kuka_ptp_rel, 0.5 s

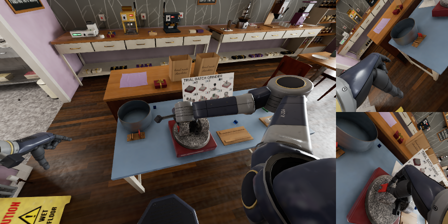R joints 40 95 -104 114 50 -77 83, 473 -154 191, -1 -16 -99, 100 -5 0, 0, tips 15 37 124, 16 56 126, 6 43 75, -10 40 66, -21 39 60. L joints 85 47 -50 110 66 -99 -20, 397 381 238, 0 0 -100, -94 34 0, 72, tips 15 12 123, 15 -105 124, 6 -43 74, -10 -40 66, -21 -39 60. Torso joints 626. Base. Camera 111 -16 687, 67 -15 -73, -21 -98 0

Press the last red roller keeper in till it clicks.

R: PTP_REL {A1 0.76, A2 1.34, A3 2.09, A4 0.77, A5 2.09, A6 -0.87, A7 -1.09}
R: SET_thumb({thumb_x -0.1, thumb_y -2.6, thumb_z -0.7})
R: SET_index({index_x 0.1, index_y 3.4, index_z -0.2})
L: PTP_REL {A1 0.36, A2 -2.92, A3 -1.50, A4 3.24, A5 -2.95, A6 1.02, A7 1.57}
L: GRIP(67.3)
L: SET_thumb({thumb_x 0.1, thumb_y -4.3, thumb_z 0.4})
L: SET_index({index_x 0.1, index_y 3.2, index_z 0.6})
